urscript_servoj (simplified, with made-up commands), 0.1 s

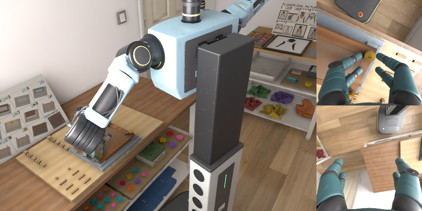R joints 19 115 -13 126 -66 83 118, 341 -369 425, 0 0 -100, 0 100 0, 112, tips 19 -66 131, 19 66 131, -19 66 131, -19 -66 131. L joints -28 57 -10 116 44 -71 -26, 281 344 76, 0 -1 -100, -58 82 -1, 29, tips 19 23 131, 19 -23 131, -19 -23 131, -19 22 131. Torso joints 831. Base. Camera -586 690 904, 64 -53 -55, -66 -75 -4
right: servoj([0.3402, 2.0029, -0.2224, 2.2020, -1.1547, 1.4480, 2.0540])
right: rq_move(0)
right: set_thumb([0.019, -0.066, 0.131])
right: set_index([0.019, 0.066, 0.131])
right: set_middle([-0.019, 0.066, 0.131])
right: set_ring([-0.019, -0.066, 0.131])
left: servoj([-0.4915, 1.0000, -0.1678, 2.0317, 0.7656, -1.2453, -0.4601])
left: rq_move(188)
left: set_thumb([0.019, 0.023, 0.131])
left: set_index([0.019, -0.023, 0.131])
left: set_middle([-0.019, -0.023, 0.131])
left: set_ring([-0.019, 0.022, 0.131])
set_torso([0.831])
set_base([0.000, 0.000, 0.0000])

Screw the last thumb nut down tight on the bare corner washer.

right: servoj([0.3413, 2.0034, -0.2227, 2.2023, -1.1544, 1.4482, 2.0540])
left: servoj([-0.5814, 0.8343, -0.0132, 2.0491, 0.6778, -1.3283, 0.0294])
left: set_thumb([0.019, 0.022, 0.131])
set_base([0.000, 0.000, 0.0002])
